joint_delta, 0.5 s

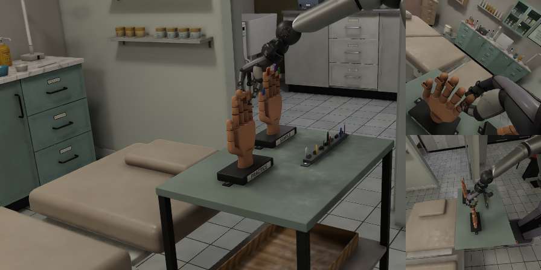R joints 149 8 15 87 -5 -25 12, 601 -59 1090, 0 29 -96, 100 3 1, 13, tips 12 25 104, 21 49 105, 5 52 105, -9 36 47. Torso joints 755. Base. Camera -180 1204 1468, 57 -76 -31, -81 -58 -8

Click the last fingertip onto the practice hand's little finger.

R480462486479495478511487t504526489i496487494m500487494r500501500 B500500500
